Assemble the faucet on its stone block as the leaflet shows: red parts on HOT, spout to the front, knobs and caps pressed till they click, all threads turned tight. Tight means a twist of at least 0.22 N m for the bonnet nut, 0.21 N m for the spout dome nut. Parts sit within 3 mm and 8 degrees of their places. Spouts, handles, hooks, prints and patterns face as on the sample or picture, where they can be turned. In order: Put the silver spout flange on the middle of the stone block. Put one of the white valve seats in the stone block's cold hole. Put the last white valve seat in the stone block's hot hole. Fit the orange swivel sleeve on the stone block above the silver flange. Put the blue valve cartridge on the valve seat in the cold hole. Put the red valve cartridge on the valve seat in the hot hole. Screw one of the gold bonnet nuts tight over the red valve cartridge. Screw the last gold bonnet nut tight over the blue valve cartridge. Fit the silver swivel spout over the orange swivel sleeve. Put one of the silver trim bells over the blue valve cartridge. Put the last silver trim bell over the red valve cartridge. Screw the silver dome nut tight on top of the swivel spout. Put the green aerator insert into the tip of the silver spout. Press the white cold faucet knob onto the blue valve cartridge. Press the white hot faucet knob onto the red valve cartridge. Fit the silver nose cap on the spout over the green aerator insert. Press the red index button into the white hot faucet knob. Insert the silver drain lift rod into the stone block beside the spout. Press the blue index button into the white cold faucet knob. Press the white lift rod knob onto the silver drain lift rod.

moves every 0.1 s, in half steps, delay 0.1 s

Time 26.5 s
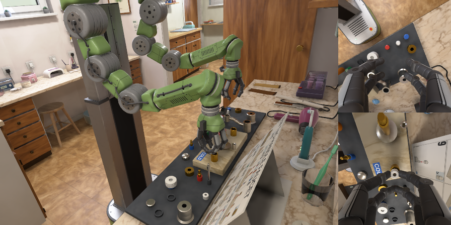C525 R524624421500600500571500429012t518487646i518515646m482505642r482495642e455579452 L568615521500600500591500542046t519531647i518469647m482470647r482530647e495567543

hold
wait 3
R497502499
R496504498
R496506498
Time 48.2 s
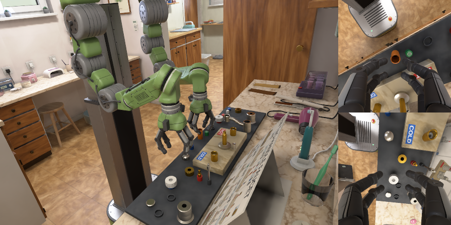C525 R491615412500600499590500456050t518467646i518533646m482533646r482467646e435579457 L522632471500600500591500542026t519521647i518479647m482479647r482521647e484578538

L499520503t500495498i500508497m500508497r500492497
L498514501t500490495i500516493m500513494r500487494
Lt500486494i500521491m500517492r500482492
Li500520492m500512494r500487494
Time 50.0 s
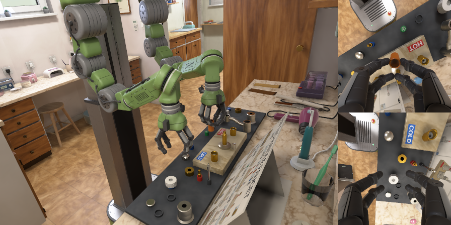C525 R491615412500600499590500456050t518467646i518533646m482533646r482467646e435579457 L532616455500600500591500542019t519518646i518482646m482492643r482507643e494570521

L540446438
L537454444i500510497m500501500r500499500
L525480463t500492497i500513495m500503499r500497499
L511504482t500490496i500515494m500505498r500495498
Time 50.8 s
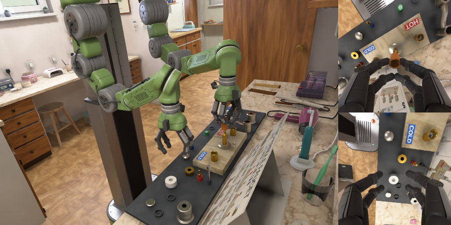C525 R491615412500600499590500456050t518467646i518533646m482533646r482467646e434579457 L543607440500600500591500542019t519517646i518482646m482494643r482506643e504560505

L498498501
hold
hold
hold
hold
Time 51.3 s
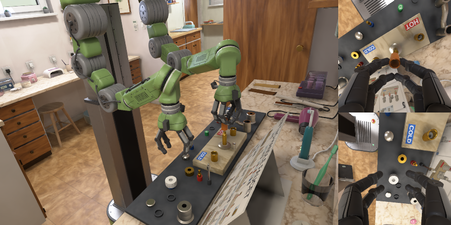C525 R491615412500600499590500456050t518467646i518533646m482533646r482467646e435579457 L543607439500600500591500542019t519517646i518482646m482494643r482506643e504560505

hold
hold
hold
L500500504
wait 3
L500500507
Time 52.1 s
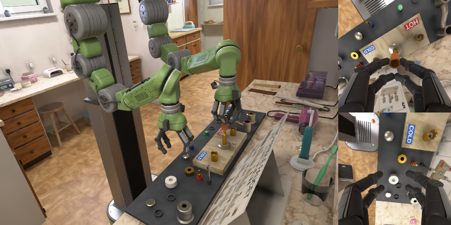C525 R491615412500600499590500456050t518467646i518533646m482533646r482467646e434579457 L543607440500600500591500542019t519517646i518482646m482494643r482506643e504560505

L501502511
L500506509
L500508504
L499512503
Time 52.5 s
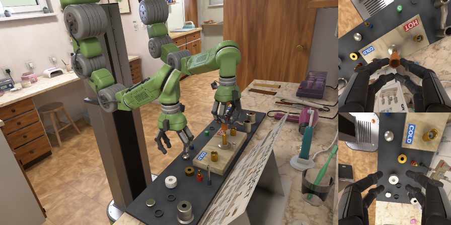C525 R491615412500600499590500456050t518467646i518533646m482533646r482467646e434579457 L543608441500600500591500542019t519517646i518482646m482494643r482506643e504561506

L499516503
L499518503
L498518501
L498518501
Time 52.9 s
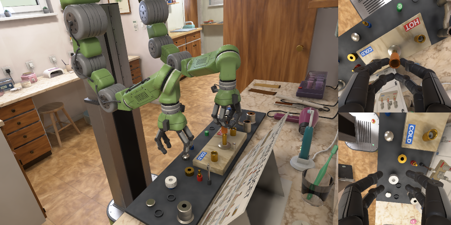C525 R491615412500600499590500456050t518467646i518533646m482533646r482467646e434579457 L543611441500600500591500542019t519517646i518482646m482494643r482506643e504563506

L499522503
L499528503
L499534503
L499538503
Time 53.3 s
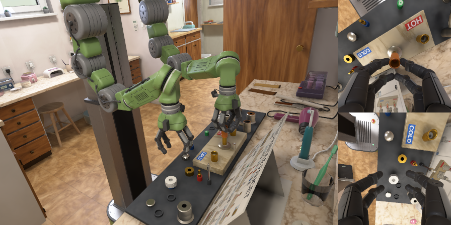C525 R491615412500600499590500456050t518467646i518533646m482533646r482467646e434579457 L543617441500600500591500542019t519517646i518482646m482494643r482506643e503565507

L499538503
L499532503
L499522503
L499510503
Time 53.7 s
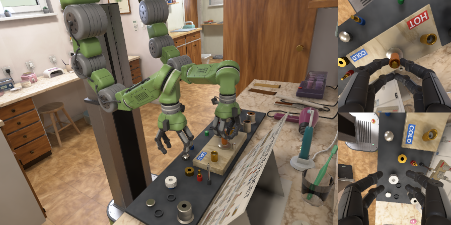C525 R491615412500600499590500456050t518467646i518533646m482533646r482467646e434579457 L543624441500600500591500542019t519517646i518482646m482494643r482506643e503567507

hold
Lt500488495i501517493m500506497r500494497
Lt500487495i501519492m500508496r500492496
Rt500502500i500497500m500498500r500502500 Lt500490496i501515495m500506497r500494497
Rt500505500i500495500m500496500r500505500 Lt500497499i500505499m500502499r500498499
Rm500496500 L499496503t500501500i500499500m500499500r500501500
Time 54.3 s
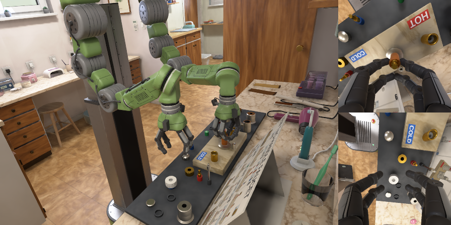C525 R491615412500600499590500456048t518468646i518532646m482532646r482468646e435579457 L543625441500600500591500542019t519517646i518483646m482494642r482506643e503568507

Rt500505500i500495500m500496500r500504500 Lt500501500i500499500m500498500r500502500
Rt500501500i500499500m500499500r500501500 Lt500502500i500498500m500498500r500502500
Rt500507499i500489498m500489498r500511498 L498498501t500502500i500498500m500497500r500503500
R500500504t500502500i500498500m500499500r500502500 L498496501t500506500i500494500m500492502r500508502
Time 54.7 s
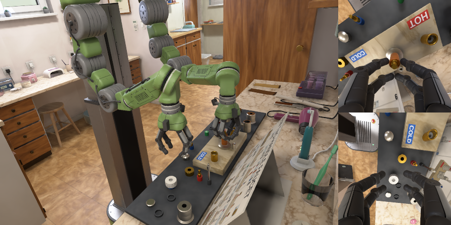C525 R491615412500600499590500456038t518473646i518527646m482528646r482472646e435579457 L543625441500600500591500542024t519519646i518480646m482492642r482508643e503568507

R502502512t500506498i500492498m500492498r500508498 L498486501t500510500i500490500m500483503r500517503
R507506524t500498501i500503501m500502501r500497501 L500472504t500507500i500493500m500484503r500516503
R514516545t500498501m500502501e490502515 L503448514500498500500t500504500m500487502r500513502e502496499
R522522566e487502521 L510434529500496500500
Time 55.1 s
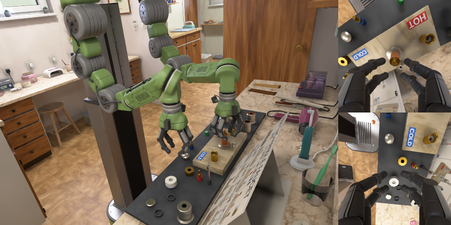C525 R493616415500600499590500456030t518476646i518522646m482523646r482477646e434579458 L543621441500600500591500542040t519528646i518472647m482476646r482524646e503567507

R526528582e487508521 L521448557500494500500
R529530587i500501500 L532476585501492502500
R531532591 L539502600501490502500r500501500
R533532590 L540514602501488502500
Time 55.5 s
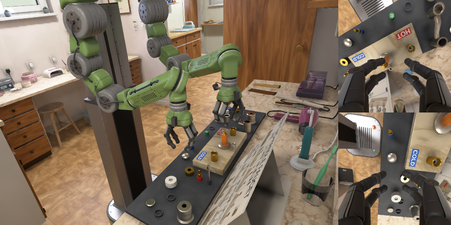C525 R498622431500600499590500456034t518475647i518525647m482525646r482475646e431581462 L548612454500600499588500547041t519529646i518472647m482472646r482528646e503567513

R529532587 L540520602503488501500
R527528579 L540520602502490499500
R519520558 L539518600502490499500
R510512538 L539520600502490499500
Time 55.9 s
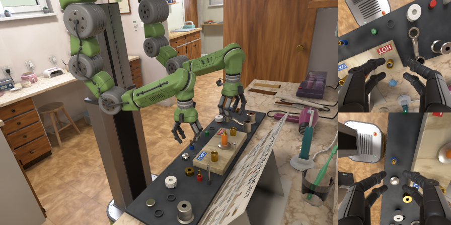C525 R505629448500600499590500456035t518475647i518525647m482525646r482475646e431584465 L557616475500600499585500553041t519529646i518472647m482472646r482528646e502571525

R504504519 L538518598502488499500
L538518598502488499500
L538518598502490499500
R497500499 L539518597502490499500
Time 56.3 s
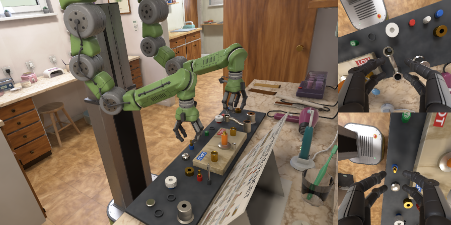C525 R506630452500600499590499456035t518475647i518525647m482525646r482475646e432585465 L565620496500600499580500560041t519529646i518472647m482472646r482529646e501574534

L538520598502490499500
L538518598502488499500
L538518598502488499500
L538520596502490499500
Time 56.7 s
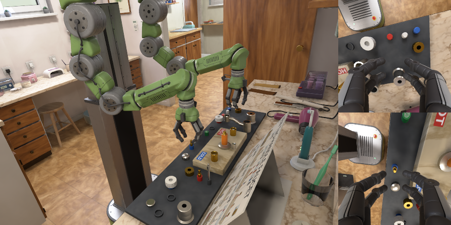C525 R506630452500600499590500456035t518475647i518525647m482525646r482475646e432585465 L574625516500600499575500566041t519529646i518472647m482472646r482529646e501575540

L532532585502492499500
L526542570502492499500
L515542542
L504532516
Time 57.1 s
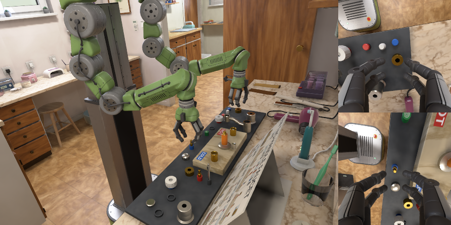C525 R506630452500600499590500456035t518475647i518525647m482525646r482475646e432585465 L580632533500600500571501571041t519529646i518472647m482472646r482529646e504577544

L498516501
L497504499
hold
hold
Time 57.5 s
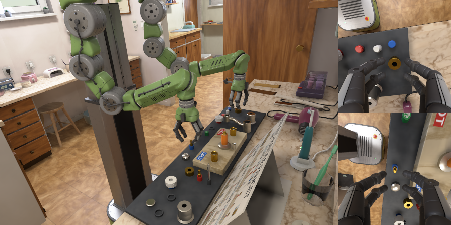C525 R506630452500600499590500456035t518475647i518525647m482525646r482475646e432585465 L581636534500600500571500571041t519529646i518472647m482472646r482529646e504578545

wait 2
L497498499
L496498498
hold
R497500499
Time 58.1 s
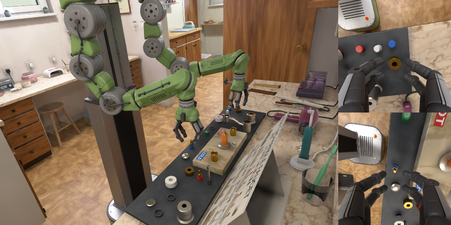C525 R506630452500600499590500456035t518475647i518525647m482525646r482475646e432585465 L581636533500600500571500571041t519529646i518472647m482472646r482529646e504578544

hold
hold
hold
R497498499
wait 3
R499510498t500505500i500495500m500496500r500505500e502512499 Le503508501
R499520498
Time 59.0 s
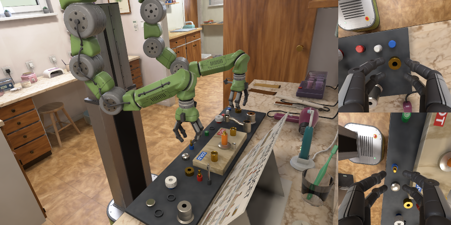C525 R506630451500600499590500456034t518475647i518525647m482525646r482475646e432585465 L581636533500600500571500571041t519529646i518472647m482472646r482529646e504578544

R497530499t500506500i500495500m500495500
R500532500t500505500i500495500m500496500r500505500
R497532499t500505500i500495500m500496500r500504500
R497526499t500505500i500495500m500496500r500505500
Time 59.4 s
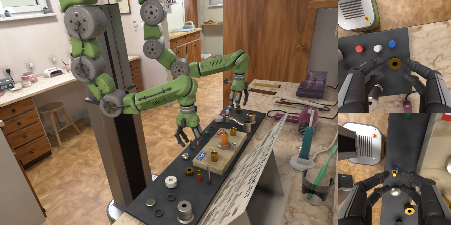C525 R506637451500600499590500456021t518482647i518519647m482520646r482481646e431587465 L581636533500600500571500571041t519529646i518472647m482472646r482529646e504579544

R497514499t500505500i500495500m500496500r500505500
R498504501502500499500t500505500i500495500m500496500r500505500
Rt500505500i500495500m500496500r500505500
Rt500500499i500499500m500495500r500505500
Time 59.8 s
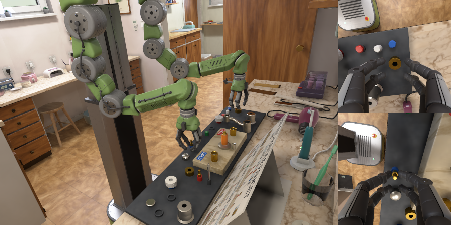C525 R506639451500600500590500456011t518487647i518514647m482516646r482486646e431588465 L581636533500600500571500571041t519529646i518472647m482472646r482529646e504579544

Rt500500499i500500499m500495500r500505500
Rm500495500r500505500
Rm500495500r500505500
Rm500495500r500505500
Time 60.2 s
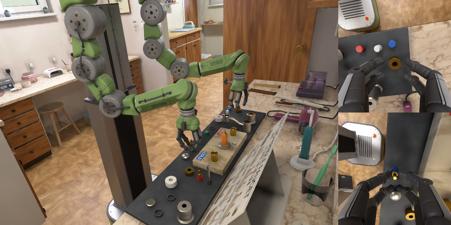C525 R506639451500600500590500456012t518487647i518515647m482510647r482492647e431588465 L581636533500600500571500571041t519529646i518472647m482472646r482529646e504579544

Rm500495500
Rt500506498i500491497m500492496r500509496
R497496499t500518492i500475488m500476486r500524485
R497486499t500527484i500462476m500464473r500537472
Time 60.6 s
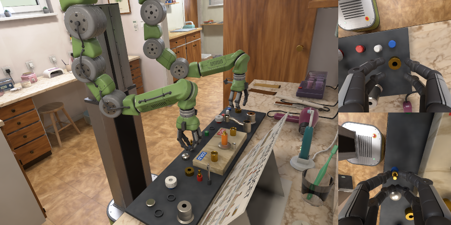C525 R506639451500600500590500456009t518488646i518513646m482507646r482495647e431588465 L581636533500600500571500571041t519529646i518472647m482472646r482529646e504579544

R499472498t500529482i500461473m500462470r500538469
R504450491i500460473m500462471r500539470
R511432480
R526432457
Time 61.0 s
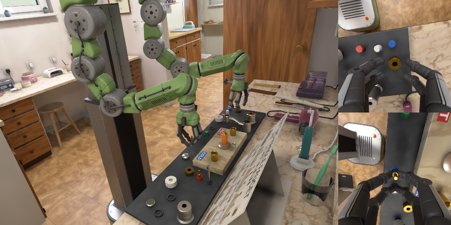C525 R507632450500600500590500456006t518491645i518513646m482505645r482496645e432587465 L581636533500600500571500571041t519529646i518472647m482472646r482529646e504579544

R539446436
R548466419
R554482414
R553492415
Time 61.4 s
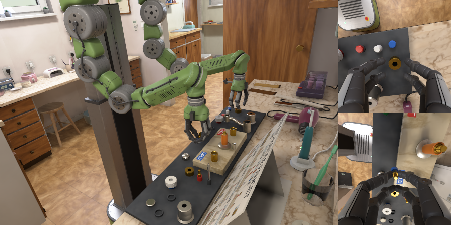C525 R514622439500600500590500456006t518491645i518513646m482505645r482496645e443582460 L581636533500600500571500571041t519529646i518472647m482472646r482529646e504579544

R548492422
R534494442
R520496463
R507498484
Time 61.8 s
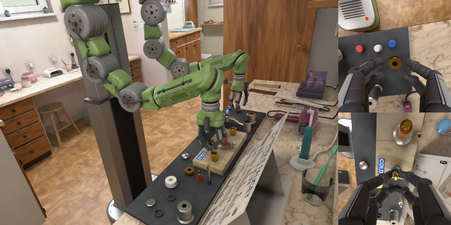C525 R525621422500600500590501456006t518491645i518513646m482505645r482496645e456578452 L581636533500600500571500571041t519529646i518472647m482472646r482529646e504579544

R501498497
hold
hold
hold
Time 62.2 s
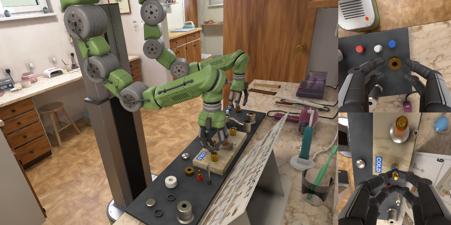C525 R525621421500600500590500456006t518491645i518513646m482505645r482496645e457577451 L581636533500600500571500571041t519529646i518472647m482472646r482529646e504579544

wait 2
R495500496
R493502492
R494506494
R496508498
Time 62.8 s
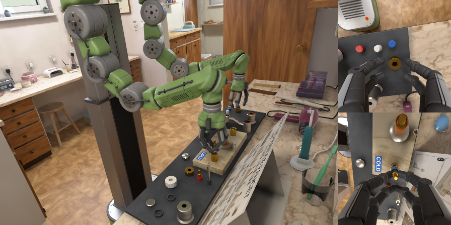C525 R525621420500600500590500457006t518491645i518513646m482505645r482496645e457578451 L581636533500600500571500571041t519529646i518472647m482472646r482529646e504579544

R497512499
R497512499
R498510501
R498508501
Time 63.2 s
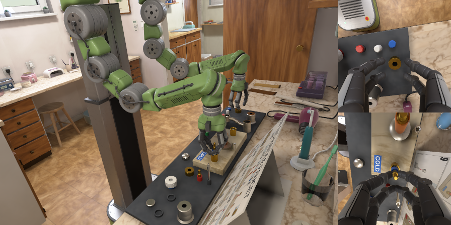C525 R525624419500600500590500457006t518491645i518513646m482505645r482496645e456578451 L581636533500600500571500571041t519529646i518472647m482472646r482529646e504579544

R496508500
R496510500
R496514500
R496516500t500527485 L499498498
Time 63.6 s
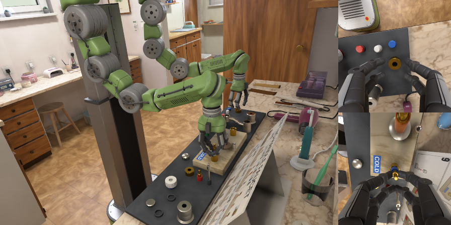C525 R525625420501600500590499457006t518491645i518513646m482505645r482496645e456579451 L581635534500600500571500571041t519529646i518472647m482472646r482529646e504579544

R496520500
R494522501
R494522501
R494522501
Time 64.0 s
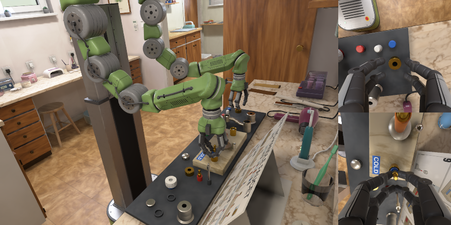C525 R525627420501600500590499457006t518491645i518513646m482505645r482496645e456579451 L580635533500600500571500571041t519529646i518472647m482472646r482529646e504579544

Rt500528483
hold
hold
R494506501t500515493i500478490m500479489r500522488
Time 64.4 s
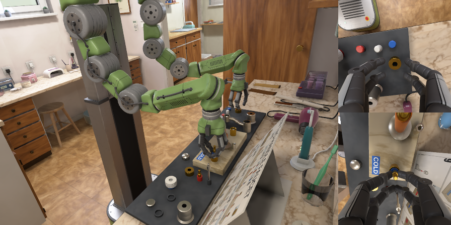C525 R525627420502600500590499457006t518491645i518513645m482505645r482496645e456580451 L580635533500600500571500571041t519529646i518472647m482472646r482529646e504579544

R494494501t500501500i500499500m500499500r500501500
R496492500t500499500i500501500m500501500r500499500
R496492500t500499499m500501499r500499499
R496482500t500499499i500501499m500501499r500499499
